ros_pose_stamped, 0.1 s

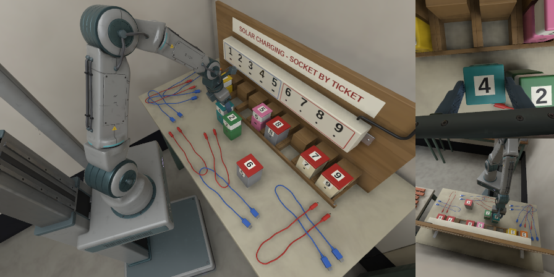R 486 288 109, 24 8 -97, 31 -95 0, 67. Base. Camera 314 -368 784, 7 60 -80, 96 -25 -10
pose: {position: {x: 0.4862, y: 0.2879, z: 0.1088}, orientation: {x: -0.979, y: -0.158, z: -0.127, w: 0.019}}
gripper: {position: 0.0668}
base: {forward: 0.0000, left: 0.0000, turn_left: 0.000}

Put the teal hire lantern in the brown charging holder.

pose: {position: {x: 0.4891, y: 0.2889, z: 0.0986}, orientation: {x: -0.979, y: -0.158, z: -0.128, w: 0.019}}
